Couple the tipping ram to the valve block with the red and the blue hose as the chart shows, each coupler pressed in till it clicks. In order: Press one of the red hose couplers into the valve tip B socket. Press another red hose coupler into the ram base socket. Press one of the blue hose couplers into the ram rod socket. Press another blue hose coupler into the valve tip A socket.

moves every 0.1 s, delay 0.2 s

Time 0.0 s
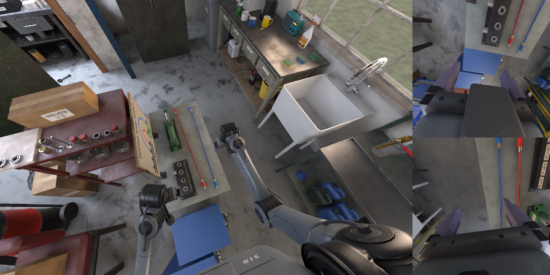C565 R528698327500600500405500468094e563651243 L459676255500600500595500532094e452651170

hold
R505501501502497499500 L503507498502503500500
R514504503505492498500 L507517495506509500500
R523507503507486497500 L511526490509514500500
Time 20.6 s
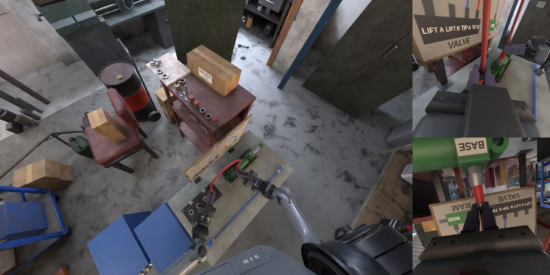C565 R547717299424527559438501421013e597643206 L511717268531515594595500469014e445650178

R498501501500500501527 L499500501500500500526
hold
hold
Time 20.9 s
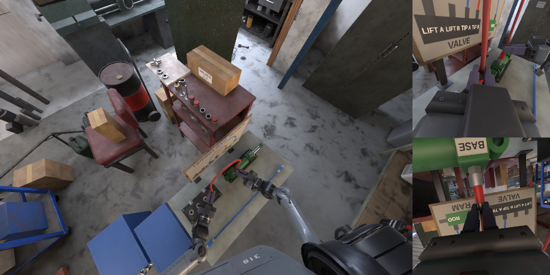C565 R547717299424527559438501421013e597643206 L511717268531515594595500469014e445650178

hold
hold
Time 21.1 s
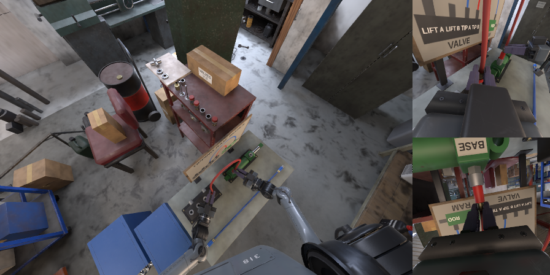C565 R547717299424527559439500421015e597643206 L511717268531515594595499469014e445650178

hold
L501501499
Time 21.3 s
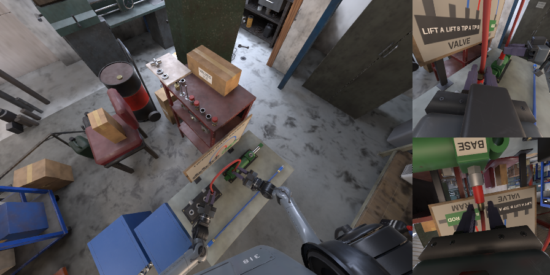C565 R546718300424527559439500421037e597643206 L511717268531515594595500469027e445650178

hold
R501500499 L500500498
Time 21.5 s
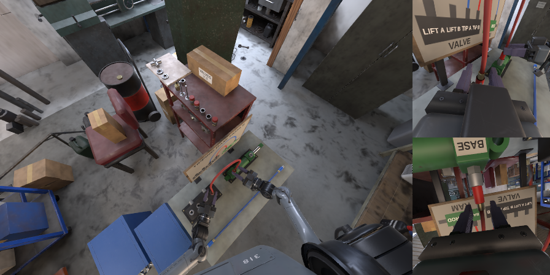C565 R546718300424527559438500421040e597643206 L511717268531515594595500469040e446650178

R506499495500500499500 L498499492
R513498490e504496492 L496498484499500501500
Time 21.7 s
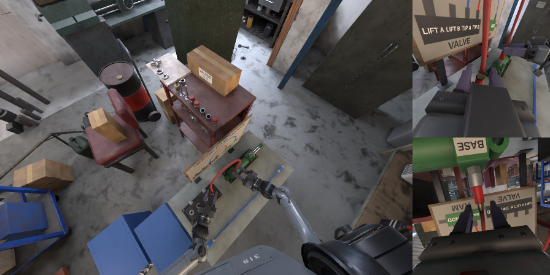C565 R546718300424527559438500421040e597643206 L511717268531515594595500469040e445650178

R520498486500498497500e510493491 L497498478497501502500
R524498486500496494500e517490491 L498498474495501503500
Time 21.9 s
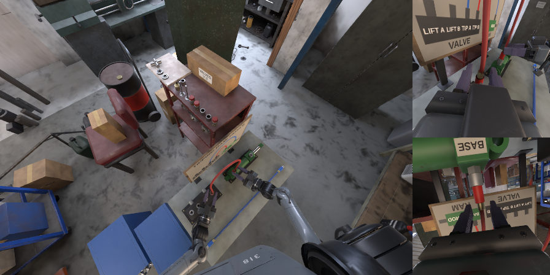C564 R548717298424527559439501421040e598642204 L510717266531515594595500469040e444650176

R528498486500494490500e522488492 L501498472493502505500
R529499486500492487500e524486494 L504499471491503507500
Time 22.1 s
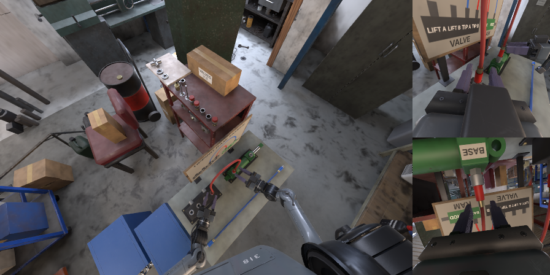C565 R553717295424530558440503420040e602640202 L510717260531519593595501468040e440649172

R529500489501491486500e525486498 L505501473489504508500
R529501494501490485500e525487502 L506501475488504508500
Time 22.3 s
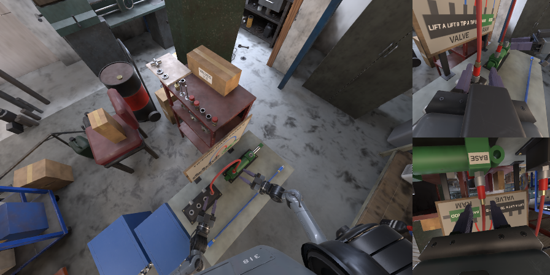C565 R559716292424537554445508417040e607637201 L510716254532526591594503466040e435647169

R528502498500490485500 L505501478488504508500
R527502501500490485500 L504502481488504508500
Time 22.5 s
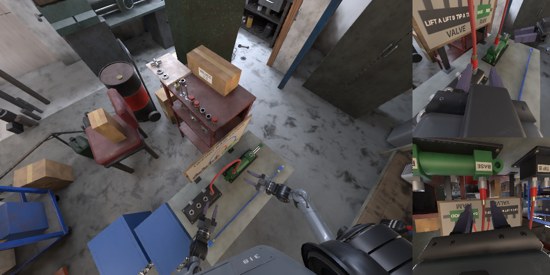C565 R566717290425545549452514413040e613634201 L511716248533536587593506463040e432646167

R526501504500490484500 L503502482488504508500
R526501506500490484500 L503501482487504508500
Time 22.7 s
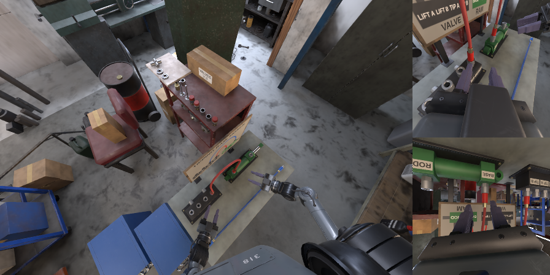C565 R572717289427553543461519410040e618631203 L512716243533546583591508460040e429644165

R526502506500490485500 L502501482487504508500
R526502506500490485500 L502502482488504508500
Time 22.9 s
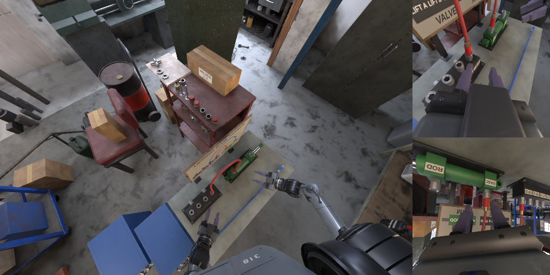C565 R578717291431562537471524407040e623628206 L513717239532556577589509456040e427643164

R526503506501491484500 L501503482488504508500
R526505506501491484500 L501505483488504508500
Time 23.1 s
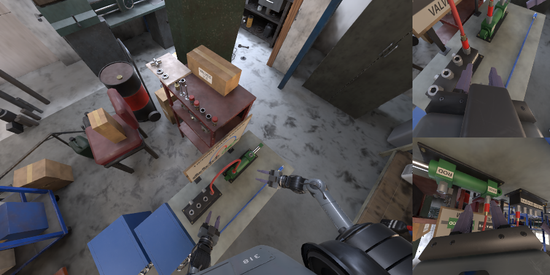C565 R584718292436570532481527405040e627626209 L513717235531565570587510452040e427643163

R525507506500490485500 L501507483488504509500e504502502
R526507507500490484500 L502508483488504509500
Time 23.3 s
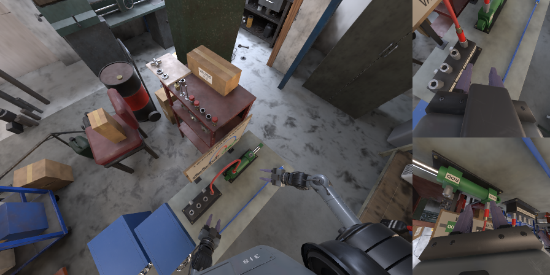C565 R590718293443577529492529405040e630623212 L514718231528573562585511448040e427643162

R527509506500490484500 L501509484487504508500
R526511505500490484500 L501511482487504508500
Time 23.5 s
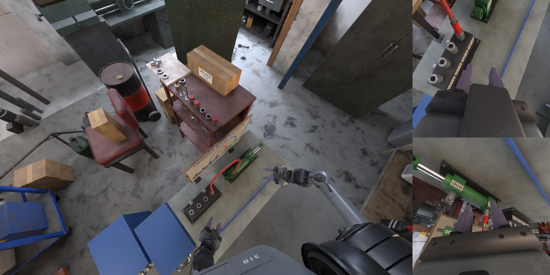C565 R596720295451583524503530404040e633621216 L514719227525580554582512445040e428643163

R525510507500491484500 L501511483488503508500
R526509506500491485500 L501511483488503508500
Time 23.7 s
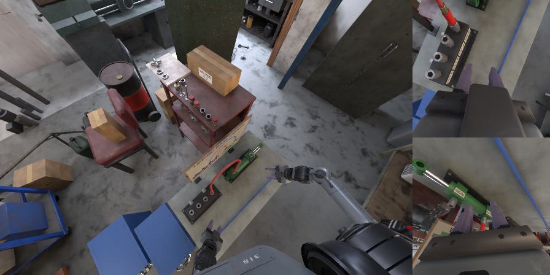C565 R602722296459589521514529405040e635619220 L514722223522587545580511441040e430644163

R526510506500490485500 L501510483487504509500
R525510506501490484500e501499512 L501510482487504509500
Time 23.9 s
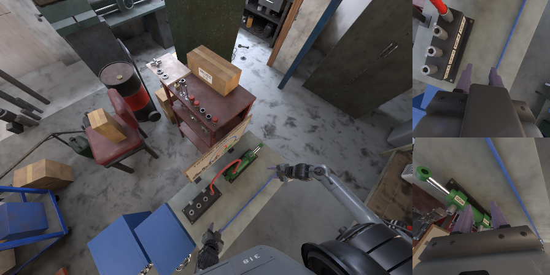C565 R607724297469593518524526407040e637618223 L515724219517592537578510438040e433645163

R525511506501491484500 L501512484488504508500
R523513505500491484500 L500514484488504508500
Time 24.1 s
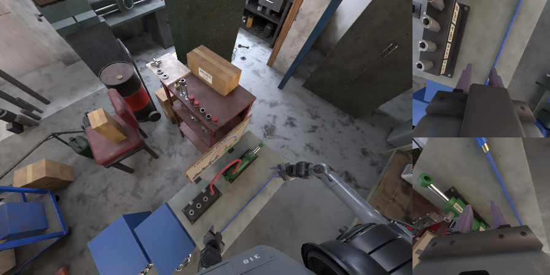C565 R613727299479596517534523409040e637618226 L515726215512596527575509434040e436646165

R522515506500490484500 L499515485487504509500
R520516506501490484500 L500516486487504509500
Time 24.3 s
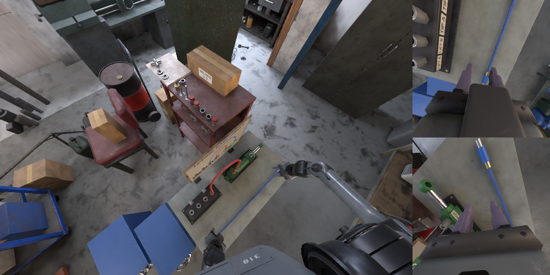C564 R618730300489598516543519412040e637618229 L515730211506598518572508431040e440647166

R519517505501491485500 L500517487488504508500
R517517504500492486500 L499517488489503507500
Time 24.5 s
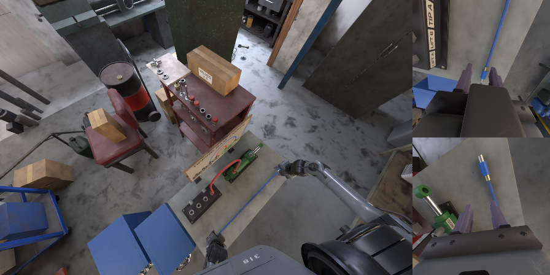C565 R623733301500599516552513416040e636619232 L515733208500600508570506428040e444648168

R515513504500493488500 L499514491491503506500
R511510503500494491500 L500511492493502505500
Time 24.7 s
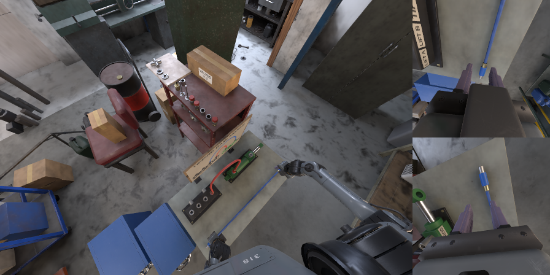C565 R628737302510598517559507420040e635620234 L515737205494600499567503426040e448649169

R506506501500496494500 L500506496496501503500
hold
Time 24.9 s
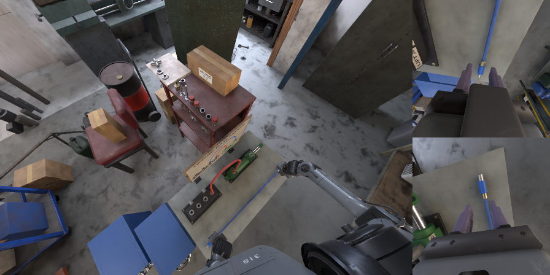C565 R631740303518597517564502423040e634621236 L514740203489599493566501424040e452649170

R500500500
hold
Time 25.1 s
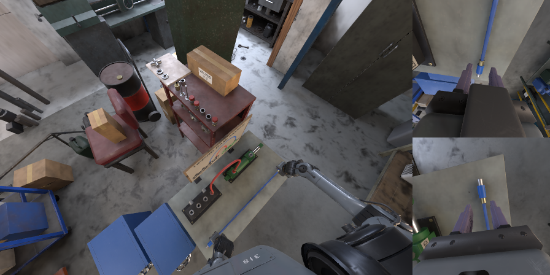C565 R632741303521596518565500424040e633622236 L515741203488599490565501424040e452649170

hold
L500500499
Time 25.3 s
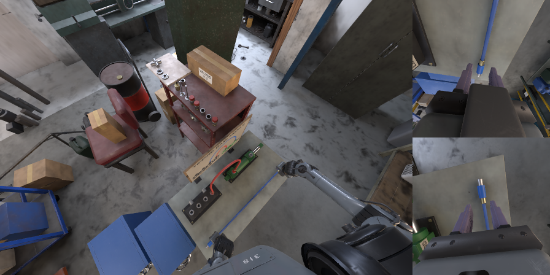C565 R631741304521596518565500424040e634622236 L514741203488599490565501424040e452649170

hold
hold
R500508499 L500508500499500500500
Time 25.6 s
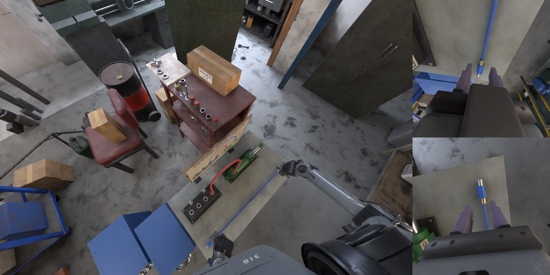C565 R632741304521596518565500424040e634622236 L515741202488599490565501424040e452649170

R501516498501501500500 L500516499
R501519497 L500520499
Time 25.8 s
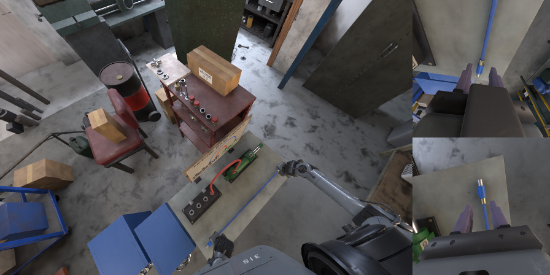C565 R632741304521596518565500424040e633622236 L515741202488599490565501424040e453649170

R501519498 L500520500500500499500
R501518500 L500518500
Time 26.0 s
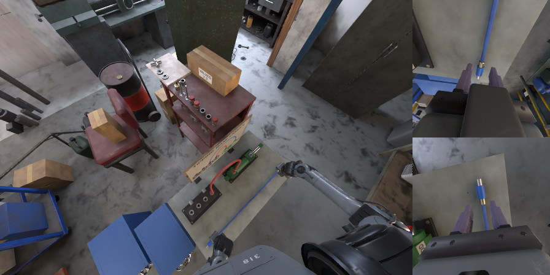C564 R632745303521596518565500424040e631625237 L515746202488599489565500424040e456649169

R500515500 L500514499
R500511499 L500511500
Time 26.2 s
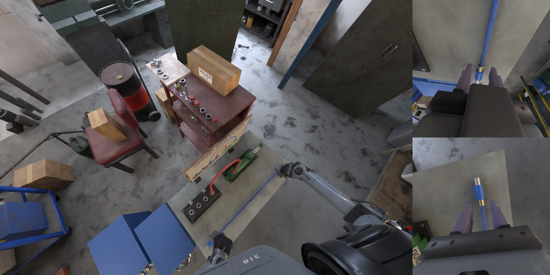C565 R632750303521596518565500424040e628627238 L515750202488599489565500424040e458649169

R499507500 L500508501
R500504501 L500504500
